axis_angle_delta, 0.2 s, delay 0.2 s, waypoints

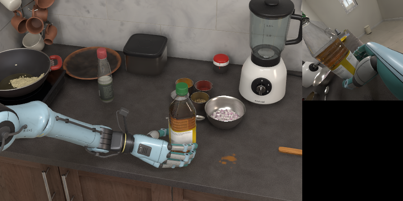R 384 -720 920, 22 -90 -37, -97 -24 0, 90, tips 18 3 148, 25 111 150, 5 110 149, -15 112 144, -33 113 127. Camera -629 -103 2005, 70 -36 -61, -49 -87 -4

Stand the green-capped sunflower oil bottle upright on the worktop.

position: 0.2 -0.5 -0.2; rotation: 0.99 -0.11 0.12 0.4; gripper: 7.3; thumb: 0.0 1.0 0.0; index: 0.0 -0.9 0.0; middle: 0.0 -1.1 0.0; ring: 0.0 -1.0 0.0; little: 0.1 -0.7 0.3
